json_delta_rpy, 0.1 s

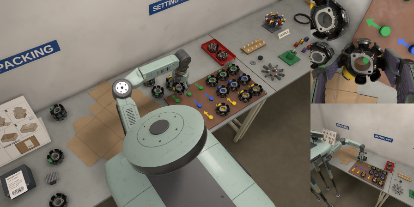R 562 -425 101, 0 0 -100, -88 -48 0, 82. Base. Camera -119 190 1225, 48 -31 -82, -55 -83 0

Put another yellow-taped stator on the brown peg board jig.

{"arm": {"position": {"x": -4.3, "y": 0.4, "z": 0.4}, "rotation": {"roll": 0.0, "pitch": 0.0, "yaw": -1.3}, "grip": 0.60}}
